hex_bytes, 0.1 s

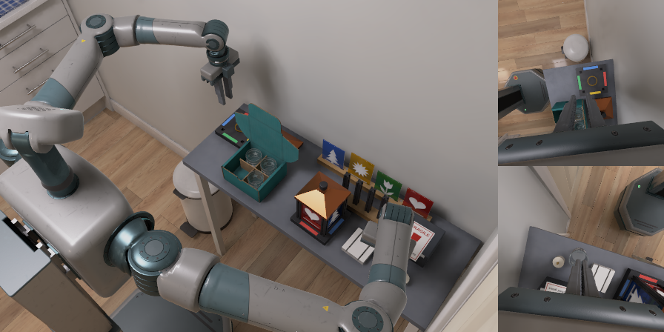R 272 1304 572, -1 100 0, -86 -1 51, 4. L -167 1175 1122, 0 100 0, 65 0 76, 24. Base. Camera 1405, -6 81 58, 100 7 0

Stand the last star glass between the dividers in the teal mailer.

800800800800800800F22800800800800800800D08800800800
